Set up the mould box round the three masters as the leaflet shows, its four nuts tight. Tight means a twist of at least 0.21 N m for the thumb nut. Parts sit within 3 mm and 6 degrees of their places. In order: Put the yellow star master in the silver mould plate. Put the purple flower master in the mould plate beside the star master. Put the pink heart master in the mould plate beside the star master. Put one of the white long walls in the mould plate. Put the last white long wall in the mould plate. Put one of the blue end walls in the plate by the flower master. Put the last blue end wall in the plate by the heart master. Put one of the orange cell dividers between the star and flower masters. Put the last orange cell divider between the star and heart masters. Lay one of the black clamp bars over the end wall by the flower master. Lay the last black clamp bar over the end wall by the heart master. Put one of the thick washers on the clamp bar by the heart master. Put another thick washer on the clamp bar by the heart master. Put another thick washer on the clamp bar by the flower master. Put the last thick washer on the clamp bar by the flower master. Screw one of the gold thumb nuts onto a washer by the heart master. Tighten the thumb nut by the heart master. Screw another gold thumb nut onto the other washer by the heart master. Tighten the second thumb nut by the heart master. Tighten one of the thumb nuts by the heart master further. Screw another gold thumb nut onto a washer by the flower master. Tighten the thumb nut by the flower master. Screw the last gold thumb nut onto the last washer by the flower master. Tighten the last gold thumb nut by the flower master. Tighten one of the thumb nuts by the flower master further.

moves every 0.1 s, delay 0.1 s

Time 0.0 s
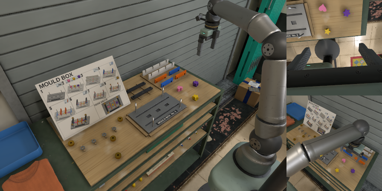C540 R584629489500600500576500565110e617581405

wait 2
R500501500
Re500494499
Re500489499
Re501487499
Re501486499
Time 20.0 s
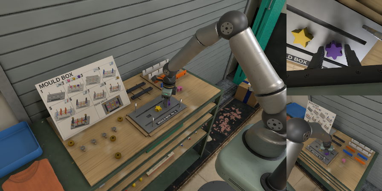C540 R535698460500600498533501594045e580570425

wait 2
R500490500
R501482502501499500500
R506482510501496501500
R512487520500491500503
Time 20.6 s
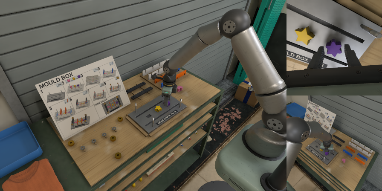C540 R535693461500600499531501595045e584567423

R521492535500481500500
R527496547500473500500
R531499554500468500500
R532502554500467500500
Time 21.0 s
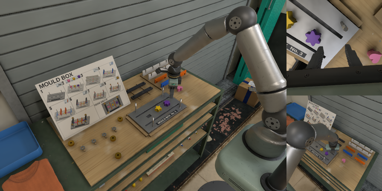C540 R545690478500600499500501600048e593569434

R529504548500472500500
R524506540501478500500
R515508527501486500500
R509509515500493500500
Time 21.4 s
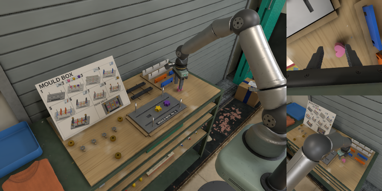C540 R556691496500600500464500593048e601574443

R504506507
R501501502
hold
hold
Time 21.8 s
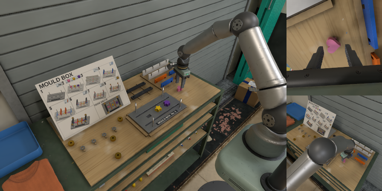C540 R559693500500600500458501591048e602577446

R500508499
R500516499
R500517499
R500513500
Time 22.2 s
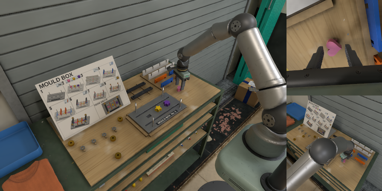C540 R559698500500600499458501591048e601579447

R500507500501499500500
hold
hold
R500500500500500500460
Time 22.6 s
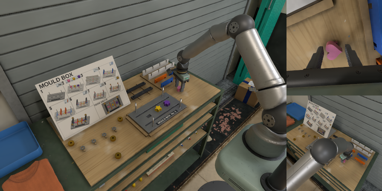C540 R559701500500600500457500590048e601580448

R500501500500500500460
R500500500500500500466
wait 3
R497492497500504500500
R493483492500510500500
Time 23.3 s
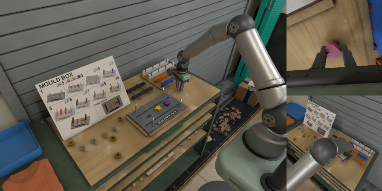C540 R559700500500600500458500591033e600580447

R483477479500525500500
R474477466500540500500
R468479459500549500500
R467483459500553500500
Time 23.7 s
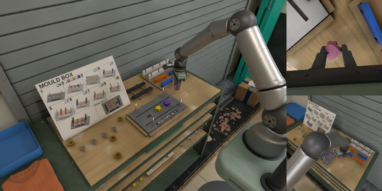C540 R552692491500600500493500600033e595573439

R468487460499554500500
R468489460500555500500
R469491461500555500500
R469493461500555500500e473494464
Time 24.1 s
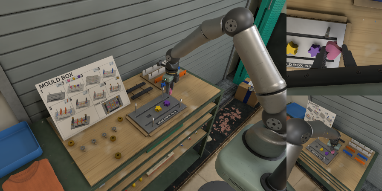C540 R535685471500600501576500565033e580566419

R469496461500555500500
R468498460500555500500
R467501458500555500500
R466505458500553500500
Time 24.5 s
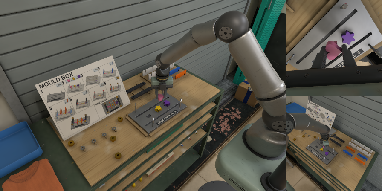C540 R521683453500600500599500487033e569566403

R470514462500546500500
R476520471500538501500
R486520483500525501500
R494516493500512500500
